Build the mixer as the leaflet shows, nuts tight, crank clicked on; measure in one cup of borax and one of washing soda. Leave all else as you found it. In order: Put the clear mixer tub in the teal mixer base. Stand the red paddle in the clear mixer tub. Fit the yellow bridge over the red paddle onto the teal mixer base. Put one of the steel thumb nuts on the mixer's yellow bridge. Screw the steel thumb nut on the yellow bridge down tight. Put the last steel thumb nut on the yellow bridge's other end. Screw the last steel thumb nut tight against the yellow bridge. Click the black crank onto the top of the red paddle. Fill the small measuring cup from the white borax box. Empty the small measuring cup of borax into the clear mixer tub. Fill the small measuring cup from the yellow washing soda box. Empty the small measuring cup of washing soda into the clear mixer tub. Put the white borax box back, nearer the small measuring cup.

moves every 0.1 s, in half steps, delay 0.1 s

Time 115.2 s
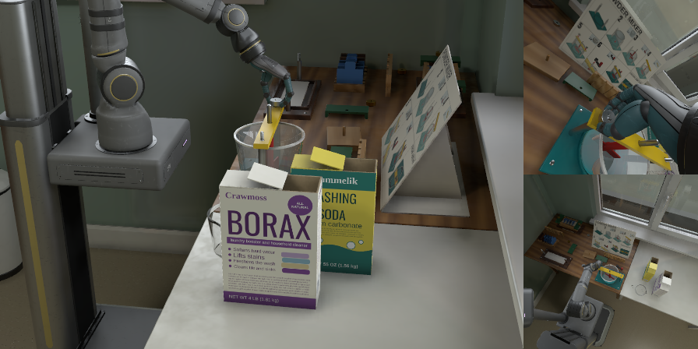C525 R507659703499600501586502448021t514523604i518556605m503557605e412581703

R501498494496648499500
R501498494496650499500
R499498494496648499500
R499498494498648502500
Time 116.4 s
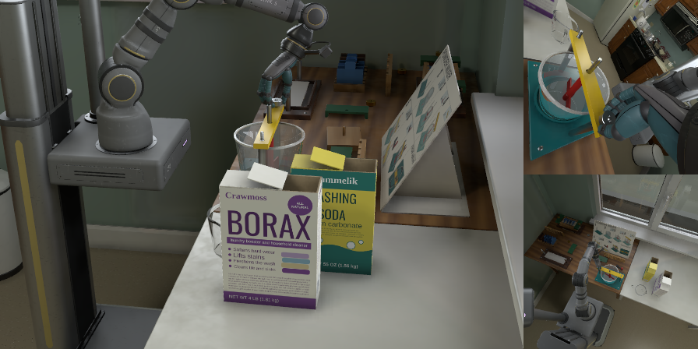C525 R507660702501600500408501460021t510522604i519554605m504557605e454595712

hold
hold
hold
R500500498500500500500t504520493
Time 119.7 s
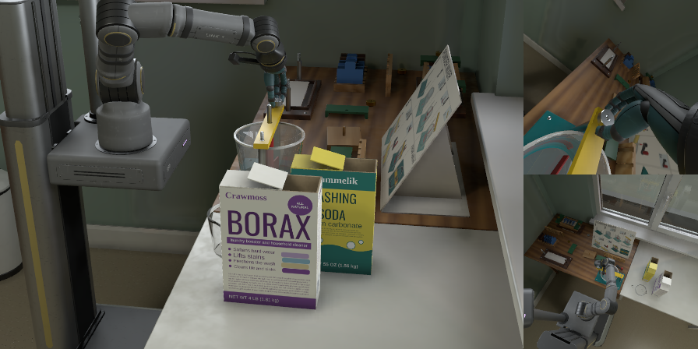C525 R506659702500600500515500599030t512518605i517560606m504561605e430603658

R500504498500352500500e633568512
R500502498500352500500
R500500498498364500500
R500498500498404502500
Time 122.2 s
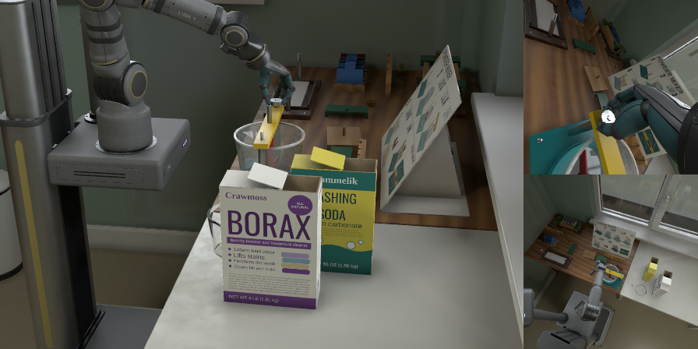C525 R506659703499600499596501529021t514523604i519555606m504557605e409584687

R503502495502622498500
R503502495500622500500
R503502495500630500500t499518494
R501502494498638500500
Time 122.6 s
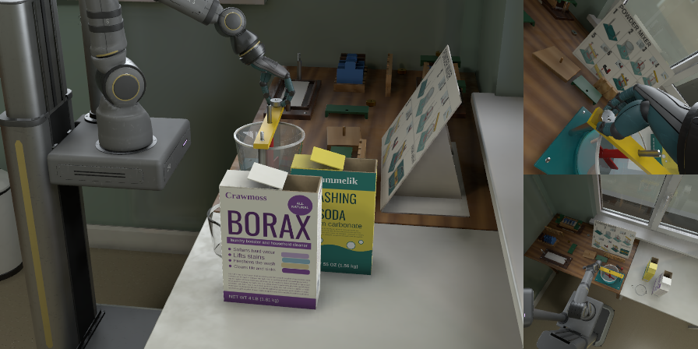C525 R506659703499600500596501473020t514523604i519555606m504557605e409581699

R502500492498646498500
R502500492497650497500
R500500492496650499500
R498500491498650500500
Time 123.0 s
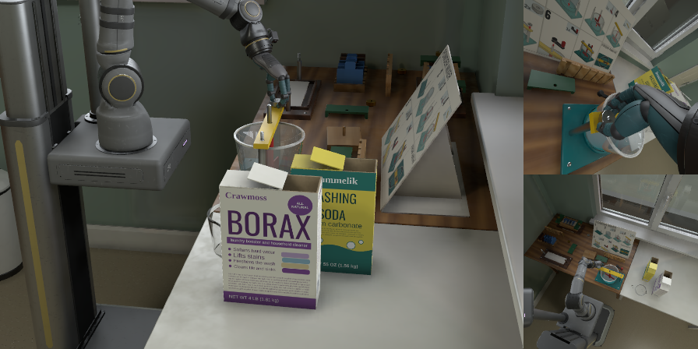C525 R507660703500600501543501410020t514523604i518555605m504557605e423582707

R497500493498650502500
R495500493498650502500e612540532
R495500495498650502500
R495500497498648502500
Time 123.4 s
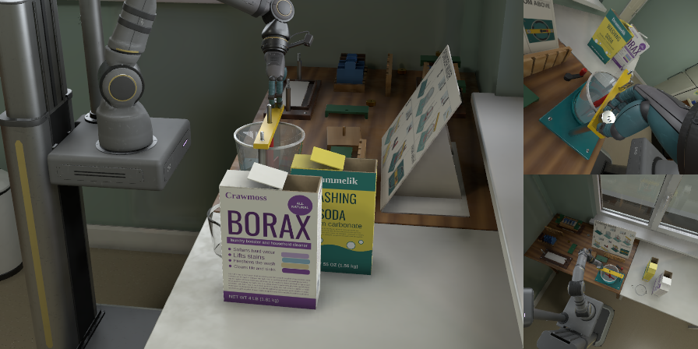C525 R507660702500600501465501406020t513522604i518554605m504556605e441587712

R495500497500648502500
R494500499500638502500
R496500499500600502500
R496500499500558502500
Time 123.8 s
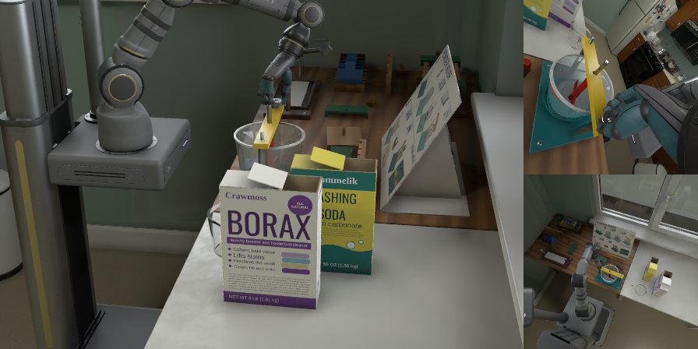C525 R507660702501600500415501448020t513522604i518554605m504556605e451593713

hold
R498500502
hold
hold
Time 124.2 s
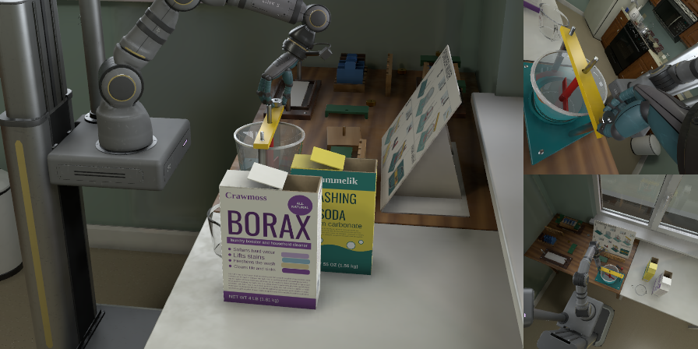C525 R507660702500600500407500463020t512522604i518554605m504557605e454595712

R500498500500500500500
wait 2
R498500500
Rt501516495i499490497m500495498
R498500500502492500500t500506499i499496499m500498500
R498500502502482500500t500499500i500501500m500501500
R498500502500446500500t500499500i500501500
R500500502500408500500t500499500i500502500m500502500
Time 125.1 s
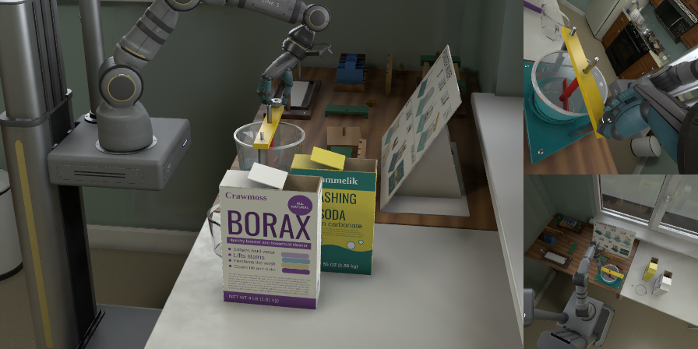C525 R507660702500600500409500459023t512520604i518555605m503557605e453594712

R500500502500374500500t499499500i500502500m500503500
R500498502500358500500t499498500i500503500m500503500
R500498502498352500500t499499499m500501500
R502498502498352500500t499499499
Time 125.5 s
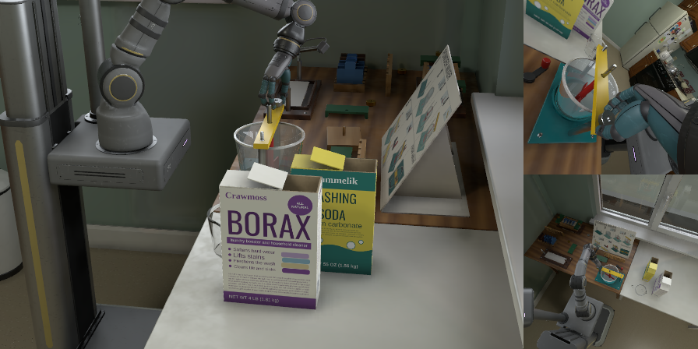C525 R507660702500600501450501413029t512518605i518558605m503560605e442588713

R500498500498352500500i500502500
R500498500498352500500
R498498500500352500500t500500501
R500498502500352500500t501500501
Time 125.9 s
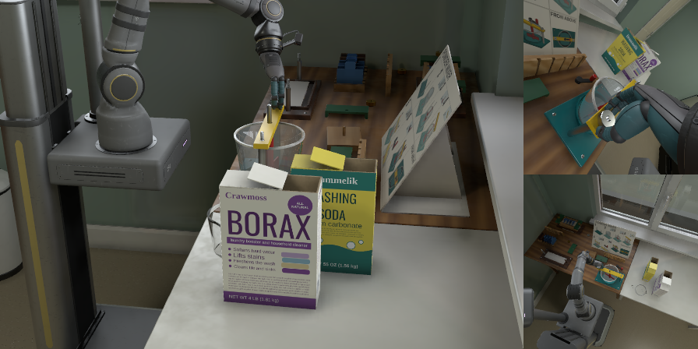C525 R507660702500600500527500404030t512517604i518560606m503560605e425582708

R498500502500354500500
R500500502500356500500t501501500
R500498500498364498500e439504453
R500496498498374498500
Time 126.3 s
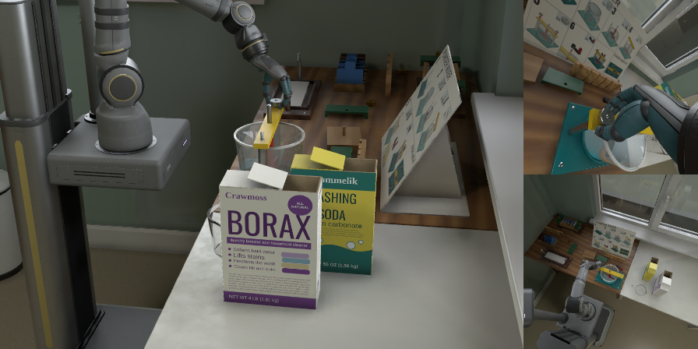C525 R506660703498600501587502450030t512518605i518561606m503560605e411581702

R500496498499380496500i499500500
R501496496500382498500
R503498497500380498500m500501500e517528381
R503498497500372500500
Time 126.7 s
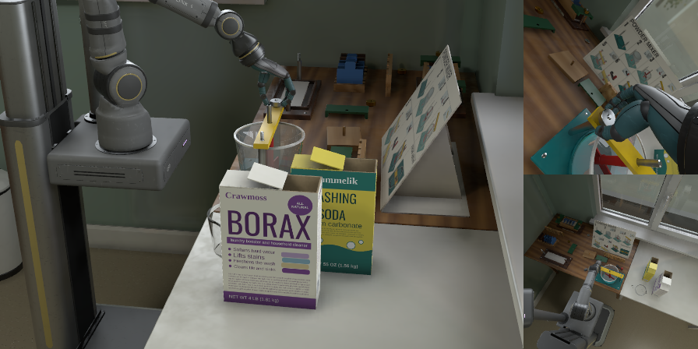C525 R506659703500600500599500513030t513518604i517561606m503560605e409583690

R500502498500362500500
R500508498500356500500
R498510498500352500500
R499510496500352500500
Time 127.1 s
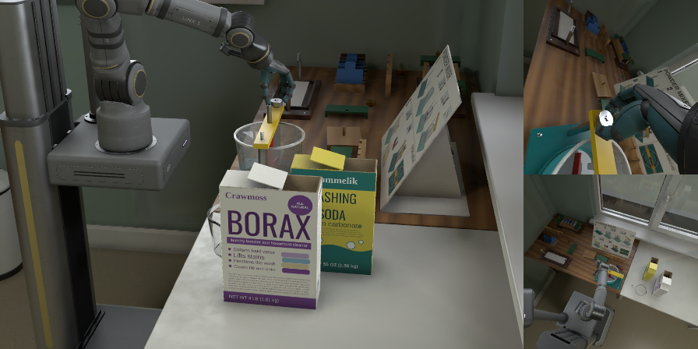C525 R506658703500600500566500575031t513518604i517561606m503561605e418594667

R501506496500352500500
R501504496500352500500
R500504498498352502500
R500502498498352502500e630562524
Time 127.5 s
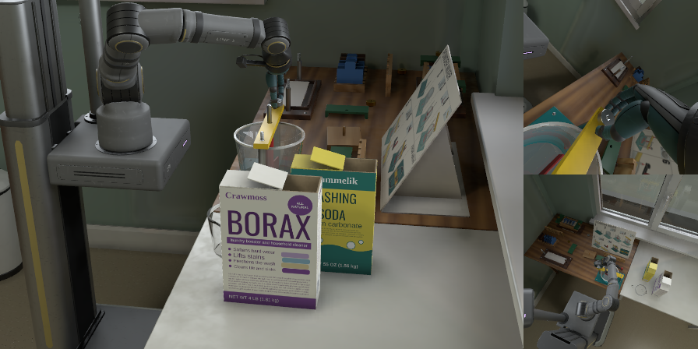C525 R506659702501600501493499600031t513518604i517561606m503561605e438608658

R500500500498354502500
R500498500500388502500
R500498500500430500500
hold
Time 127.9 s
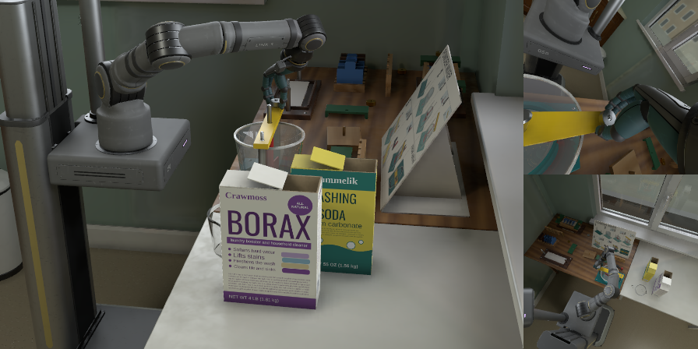C525 R506660702500600500429500571031t513518604i517561606m503561605e453615663

hold
hold
hold
R500498500500508500500t500502500i500498500m500499500
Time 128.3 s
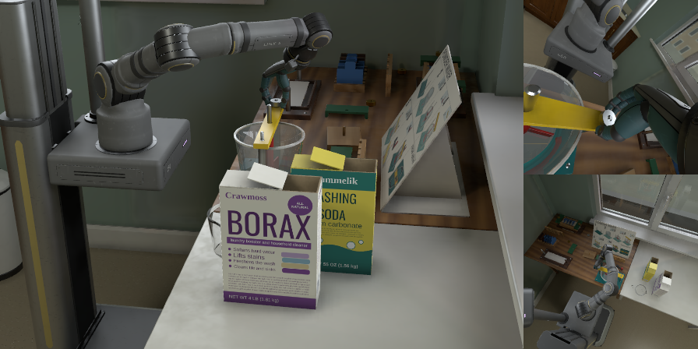C525 R506660702500600500424500565031t513518604i517561606m503561605e454615664

R500498500500522500500t500505500i500494500m500496500
R500498500500556500500
R500500500500590500500t500505500m500496500e431464472
R500500500500618500500t501506499i500495499m500499500
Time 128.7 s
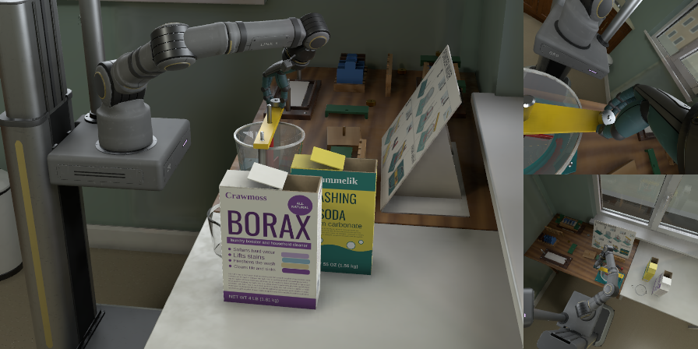C525 R506660702500600500439500580025t512521605i518558606m503558605e449613661

R500500500500632500500t503520494i500486496m500495498
R500498500500636500500t505531487i499479491m500491496
R500498500502638500500t505533485i499477490m500490496
R500498502502638500500t506533485i499475490m501489496
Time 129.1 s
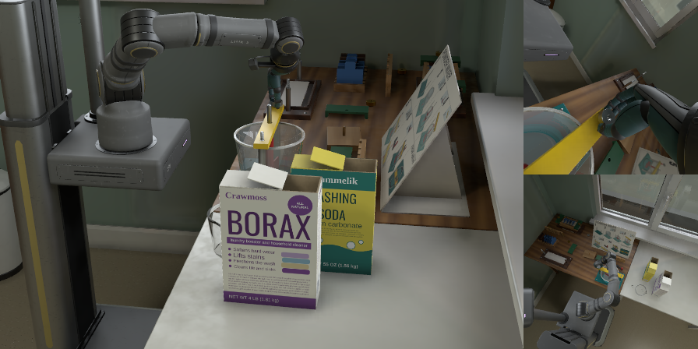C525 R506660702500600499496501600021t511523604i518557605m503557604e437606659

R500498502502638498500
R502496500500638498500
R502496500500636500500m501491497
R502496498500636500500
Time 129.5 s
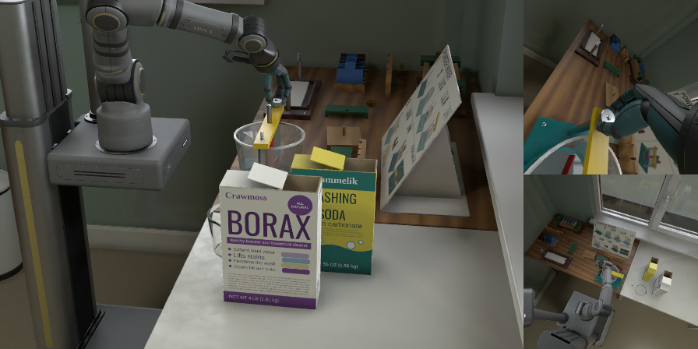C525 R506660703500600499571500571021t515523604i513557605m503556604e415590672

R502498500502632500500
R502500498502620498500t501533484
R502502498502608498500
R502500498502598500500
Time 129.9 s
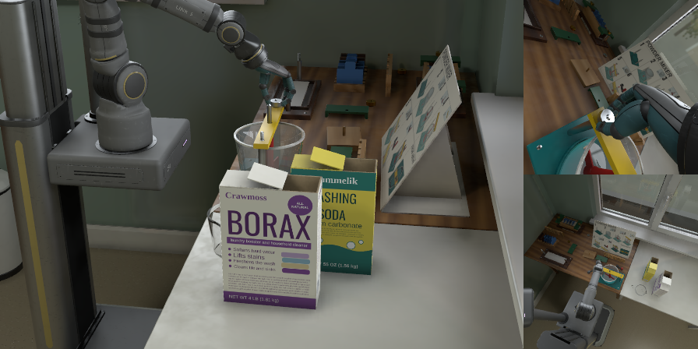C525 R506660703500600499599500512021t515523604i513557605m503555605e409582694

R502500498502594500500
R502500498500594500500t500532485
R502498498500594498500
R502498498500594498500
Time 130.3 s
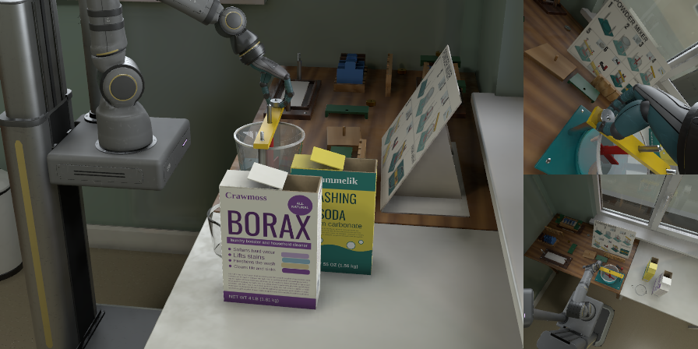C525 R506660703499600500593501463021t513523604i513557605m503555605e410581703

R503498497500592498500
R501498496500592498500
R501498494500590500500
R499498494500578500500
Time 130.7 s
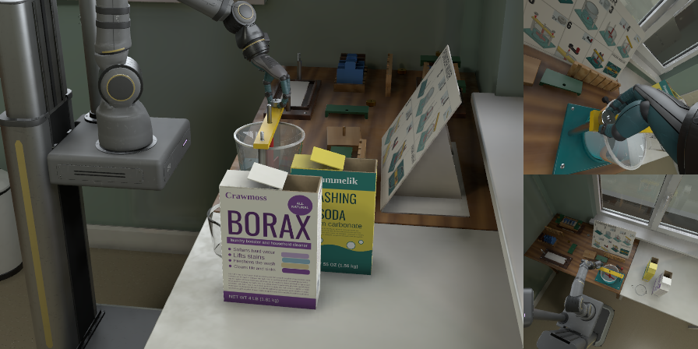C525 R507660703500600500565500424021t508523604i514556605m503556605e417581706

R497498493500560500500
R497498495500544500500
R497498495500536500500t508534485
R497498495500532500500
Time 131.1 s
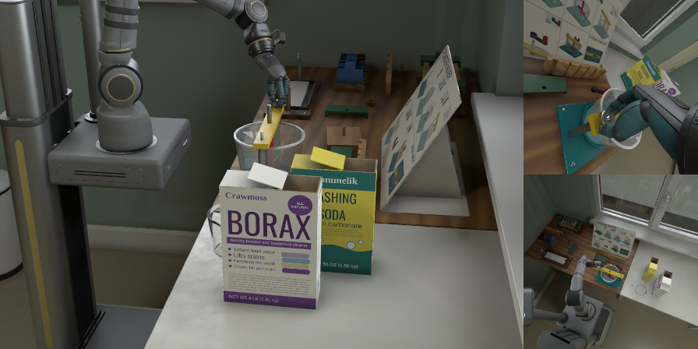C525 R507660703500600500543500410021t508522604i514555605m503556605e423581707

R497498495502534500500
R497498495502548500500
R499498496502566500500
R497498495502580502500
